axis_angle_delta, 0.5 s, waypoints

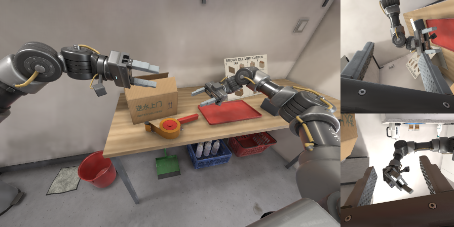R 550 -292 183, -13 98 -15, -96 -16 -22, 65. L 495 -83 328, -23 -95 -22, 58 5 -81, 68. Base. Head -17 38. Camera 133 -26 465, 76 -23 -61, -30 -96 0

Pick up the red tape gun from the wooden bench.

right position: 1.0 2.5 -3.1; rotation: -0.90 0.37 0.21 33.2; gripper: 6.2
left position: 0.0 0.1 0.0
base: 0.0 0.0 0.0
